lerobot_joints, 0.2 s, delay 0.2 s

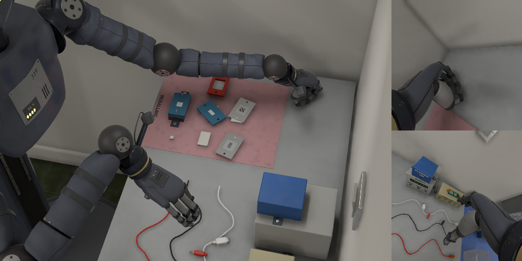R joints 77 33 -68 116 -130 99 -108, 524 -87 280, 0 0 -100, 100 0 0, 96, tips 15 -12 123, 21 106 124, 4 106 125, -13 107 122, -28 104 102. L joints 39 25 5 46 -6 -56 44, 651 550 2, 9 -2 -100, -56 -83 -3, 4, tips 18 -32 106, 18 -60 108, 6 -44 67, -10 -40 59, -21 -39 54. Torso joints 738. Base. Camera 950 -743 1539, -29 54 -79, 91 42 -4
{"right_j1.pos": 77.3, "right_j2.pos": 33.3, "right_j3.pos": -68.1, "right_j4.pos": 116.3, "right_j5.pos": -130.1, "right_j6.pos": 98.7, "right_j7.pos": -108.3, "right_grip.pos": 100, "right_thumb_x.pos": 15.0, "right_thumb_y.pos": -12.0, "right_thumb_z.pos": 123.1, "right_index_x.pos": 21.1, "right_index_y.pos": 105.6, "right_index_z.pos": 124.2, "right_middle_x.pos": 4.0, "right_middle_y.pos": 106.3, "right_middle_z.pos": 125.3, "right_ring_x.pos": -12.5, "right_ring_y.pos": 106.7, "right_ring_z.pos": 121.6, "right_little_x.pos": -28.2, "right_little_y.pos": 104.4, "right_little_z.pos": 102.2, "left_j1.pos": 38.9, "left_j2.pos": 24.6, "left_j3.pos": 5.1, "left_j4.pos": 46.2, "left_j5.pos": -6.4, "left_j6.pos": -55.7, "left_j7.pos": 44.1, "left_grip.pos": 5, "left_thumb_x.pos": 18.3, "left_thumb_y.pos": -32.4, "left_thumb_z.pos": 106.4, "left_index_x.pos": 18.3, "left_index_y.pos": -60.1, "left_index_z.pos": 107.7, "left_middle_x.pos": 6.2, "left_middle_y.pos": -43.6, "left_middle_z.pos": 67.0, "left_ring_x.pos": -9.6, "left_ring_y.pos": -40.1, "left_ring_z.pos": 59.1, "left_little_x.pos": -21.0, "left_little_y.pos": -39.4, "left_little_z.pos": 53.6, "t1.pos": 738.2, "forward.pos": 0.0, "left.pos": 0.0, "turn_left.pos": 0.0}

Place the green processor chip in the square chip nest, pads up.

{"right_j1.pos": 77.3, "right_j2.pos": 33.2, "right_j3.pos": -68.1, "right_j4.pos": 116.4, "right_j5.pos": -130.1, "right_j6.pos": 98.8, "right_j7.pos": -108.2, "right_grip.pos": 100, "right_thumb_x.pos": 14.9, "right_thumb_y.pos": -12.0, "right_thumb_z.pos": 123.1, "right_index_x.pos": 21.1, "right_index_y.pos": 105.6, "right_index_z.pos": 124.2, "right_middle_x.pos": 3.9, "right_middle_y.pos": 106.3, "right_middle_z.pos": 125.3, "right_ring_x.pos": -12.6, "right_ring_y.pos": 106.7, "right_ring_z.pos": 121.6, "right_little_x.pos": -28.2, "right_little_y.pos": 104.3, "right_little_z.pos": 102.2, "left_j1.pos": 30.0, "left_j2.pos": 26.6, "left_j3.pos": 8.1, "left_j4.pos": 68.7, "left_j5.pos": 0.3, "left_j6.pos": -69.1, "left_j7.pos": 37.1, "left_grip.pos": 0, "left_thumb_x.pos": 18.5, "left_thumb_y.pos": -36.2, "left_thumb_z.pos": 104.6, "left_index_x.pos": 19.1, "left_index_y.pos": -55.5, "left_index_z.pos": 105.4, "left_middle_x.pos": 6.2, "left_middle_y.pos": -44.6, "left_middle_z.pos": 63.2, "left_ring_x.pos": -9.7, "left_ring_y.pos": -40.9, "left_ring_z.pos": 57.5, "left_little_x.pos": -21.0, "left_little_y.pos": -40.4, "left_little_z.pos": 51.6, "t1.pos": 738.2, "forward.pos": 0.1, "left.pos": 0.0, "turn_left.pos": 0.0}
